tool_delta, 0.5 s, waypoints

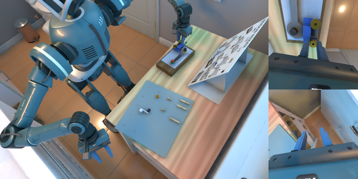R -208 734 126, 23 89 -39, -90 4 -44, 41. L 193 811 815, 0 100 0, -61 0 79, 23. Base. Camera 894, -10 86 51, 99 12 0

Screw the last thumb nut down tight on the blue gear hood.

R500500500 L500500500500500554477
